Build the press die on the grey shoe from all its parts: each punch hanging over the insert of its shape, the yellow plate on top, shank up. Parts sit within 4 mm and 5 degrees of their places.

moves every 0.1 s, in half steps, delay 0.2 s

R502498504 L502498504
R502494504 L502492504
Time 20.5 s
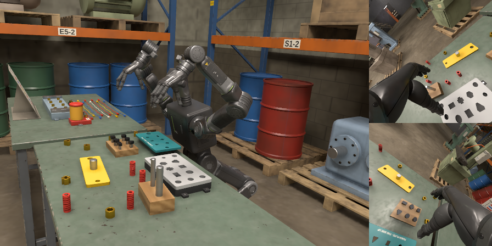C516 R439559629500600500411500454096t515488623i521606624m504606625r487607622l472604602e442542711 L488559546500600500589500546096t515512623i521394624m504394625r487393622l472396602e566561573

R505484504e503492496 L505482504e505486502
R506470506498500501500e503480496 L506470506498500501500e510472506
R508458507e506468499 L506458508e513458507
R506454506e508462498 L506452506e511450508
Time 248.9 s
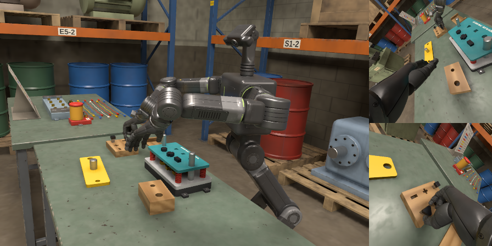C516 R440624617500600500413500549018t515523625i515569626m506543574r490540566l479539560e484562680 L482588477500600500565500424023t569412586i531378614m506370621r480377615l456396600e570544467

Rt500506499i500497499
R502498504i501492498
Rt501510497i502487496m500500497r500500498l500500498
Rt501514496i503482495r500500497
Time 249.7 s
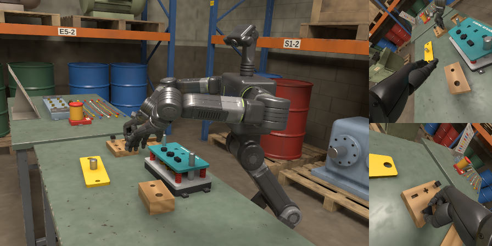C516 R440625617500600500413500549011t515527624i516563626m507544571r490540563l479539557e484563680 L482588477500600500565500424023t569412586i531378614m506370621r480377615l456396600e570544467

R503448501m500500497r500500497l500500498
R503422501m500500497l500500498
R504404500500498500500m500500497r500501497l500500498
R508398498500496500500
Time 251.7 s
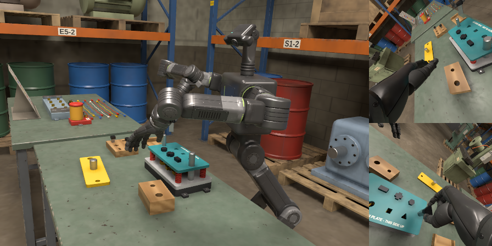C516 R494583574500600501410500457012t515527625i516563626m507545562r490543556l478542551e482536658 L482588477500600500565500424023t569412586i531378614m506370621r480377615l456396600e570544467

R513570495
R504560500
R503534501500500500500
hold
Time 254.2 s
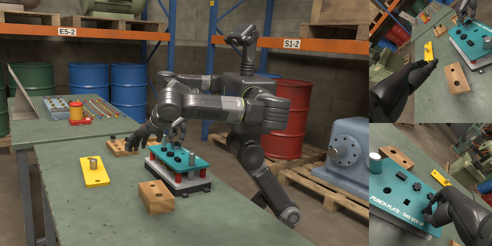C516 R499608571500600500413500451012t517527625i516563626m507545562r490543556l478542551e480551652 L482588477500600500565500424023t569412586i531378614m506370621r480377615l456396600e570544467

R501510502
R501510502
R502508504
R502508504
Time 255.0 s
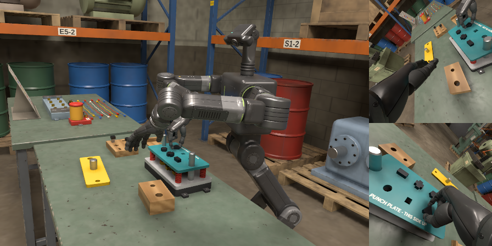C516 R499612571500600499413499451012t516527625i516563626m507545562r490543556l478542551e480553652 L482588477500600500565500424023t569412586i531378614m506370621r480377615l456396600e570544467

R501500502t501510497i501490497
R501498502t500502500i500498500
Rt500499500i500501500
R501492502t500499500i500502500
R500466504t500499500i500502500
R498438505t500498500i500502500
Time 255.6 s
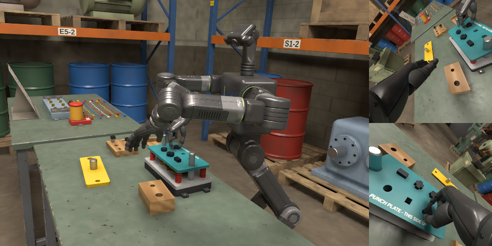C516 R499612571500600500413500451014t516525625i516563626m507545562r490543556l478542551e480553652 L482588477500600500565500424023t569412586i531378614m506370621r480377615l456396600e570544467

R486420516t500494500i500508500m500499503r500499502l500499501
R470416529t500492500i500510500m500498507r500497504l501497503
R446434552t500495500m500498507r500499505l500499504
R424458570m500499507r500499503l500499503e509492602
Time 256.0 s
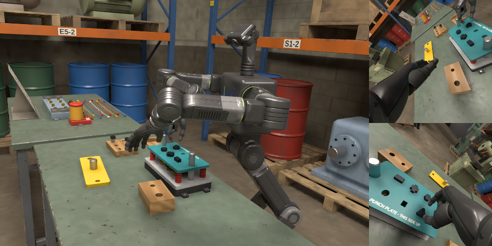C516 R496599573500600500413499451021t516521625i516569626m507544564r490542557l478541551e481544658 L482588477500600500565500424023t569412586i531378614m506370621r480377615l456396600e570544467

R410478582t499500500m499501505r500500502l501499506
R408492586r500500502
R408498586m500501502r500500502
R410498582500498500500t500501500r500500502
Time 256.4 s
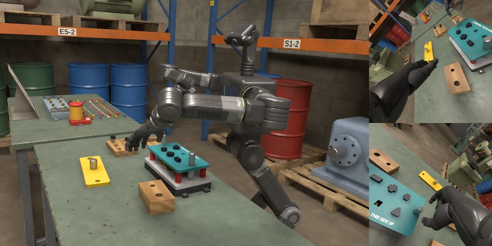C516 R480591587500600500413500451027t515517625i516575626m506543572r490541561l479539557e484544681 L482588478500600500565500424023t569412586i531378614m506370621r480377615l456396600e570544467

R407498584m500500501r500500502
R408500586r500500502
R408504586i499500499r500500502
R410512582
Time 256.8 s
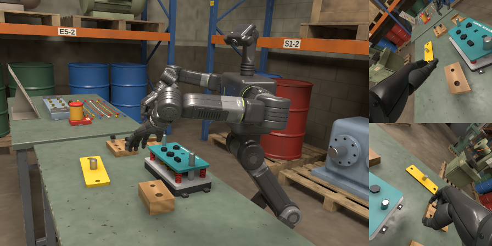C516 R460591605500600500414500450026t515518625i516575626m506544574r490541564l479539559e491547698 L482588477500600500565500424023t569412586i531378614m506370621r480377615l456396600e570544467

R418530576r500499501
R429548567
R446562552
R461570537
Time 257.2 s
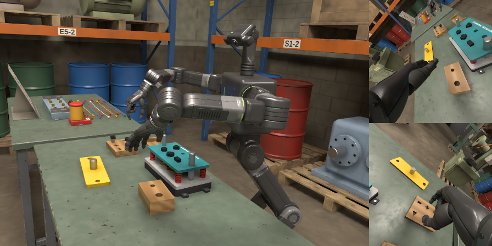C516 R444594619500600500414500450026t515518625i515575625m506544574r490541565l479539559e495550705 L482588477500600500565500424023t569412586i531378614m506370621r480377615l456396600e570544467

R477576524
R488578516
R496572509
R499556503
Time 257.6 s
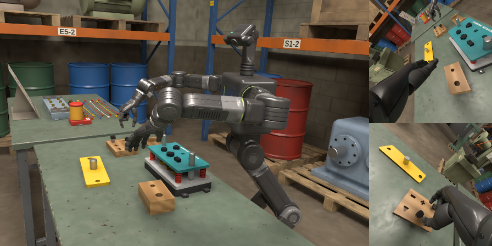C516 R434609628500600500414500450026t515518625i515575625m506544574r490540566l479539559e497556707 L482588477500600500565500424023t569412586i531378614m506370621r480377615l456396600e570544467

R501532502
Re500500500
hold
hold
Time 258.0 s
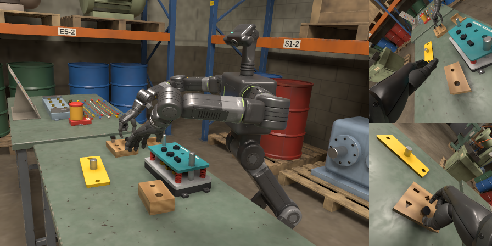C516 R433622628500600500414500450026t515518625i515575625m506544574r490540566l479539559e497561707 L482588477500600500565500424023t569412586i531378614m506370621r480377615l456396600e570544467

R503498501500498500500
hold
R501502502500500500500t500506499i500496500
R504508503
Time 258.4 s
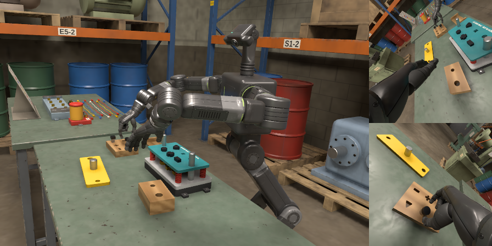C516 R433622628500600500414500449026t515518625i515575625m506544574r490540566l479539559e497561707 L482588477500600500565500424023t569412586i531378614m506370621r480377615l456396600e570544467

R504512503
R504512503t500503500i500496500
R501508502t500503500i500496500
R501504502i500496500
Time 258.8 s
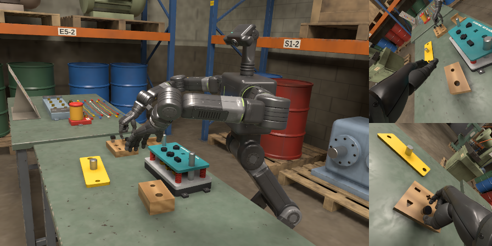C516 R434624628500600500414500449019t515523624i515572625m506544574r490540566l479539559e497562707 L482588477500600500565500424023t569412586i531378614m506370621r480377615l456396600e570544467

Rt500503500i500496500
Rt500503500i500496500
Rt500503500i500496500
Rt500501500i500496500
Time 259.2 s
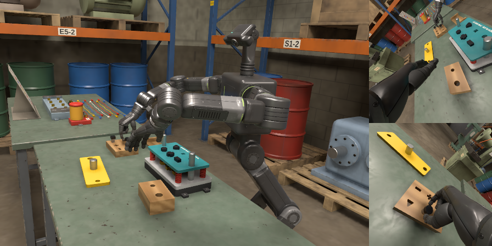C516 R433625628500600500414500449014t515527624i515568625m506544574r490540566l479539559e497562706 L482588477500600500565500424023t569412586i531378614m506370621r480377615l456396600e570544467

Rt500502500i500498500
Rt501507498i501494498m500500498r500500498l500501499
R504494503t501510497i501491497m500500497r500500497l500500497
R504484503m500500497l501500497
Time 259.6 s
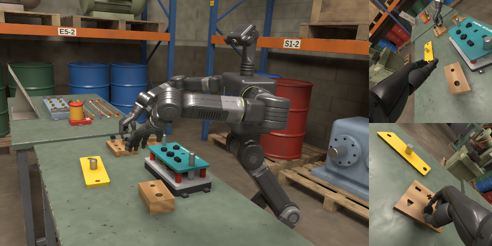C516 R433625628500600500414500449012t515527624i515566626m506544574r490540566l479539559e497562706 L482588477500600500565500424023t569412586i531378614m506370621r480377615l456396600e570544467

R501462502t500510498i501490498m500500497r500500497l501500497
R501434502m500500497r500500497l501501497
R504412498t500511497i501489497m500500497
R507400496t501513496i502488496m500500497r500500497l500500498
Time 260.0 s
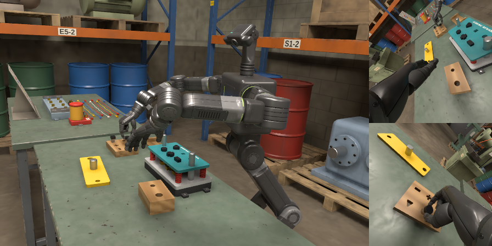C516 R434620629500600500414500450011t515529624i515565625m506544570r490540562l479539556e497560707 L482588477500600500565500424023t569412586i531378614m506370621r480377615l456396600e570544467

R510396493i502487496m500500497l500500498
R518400486t501514496m500500497r500501497
R529408473502496499500m500500497l500501498e491458487
R541416462m500500497e489454483
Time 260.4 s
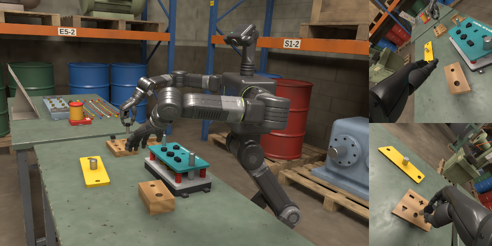C516 R435602628500600500414500450010t515529624i516565625m506544567r490540559l479540553e497554708 L482588477500600500565500424023t569412586i531378614m506370621r480377615l456396600e570544467

R555430446500494500500
R568446432500494500500t502513497m500501499r499501499l500501499
R581470423500492500500
R584484416500492500500
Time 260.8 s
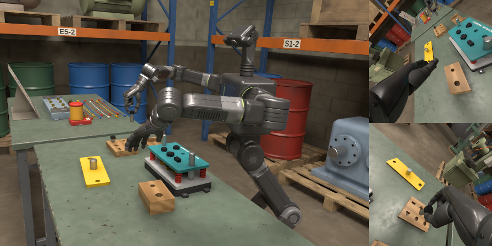C516 R442585619500600500415500447010t515529624i516565625m506544563r491541557l479541552e495545705 L482587477500600500565500424023t569412586i531378614m506370621r480377615l456396600e570544467

R591494411500492500500r500502499
R591498408500492500500
R593498407499492498500
R594498409499490498500
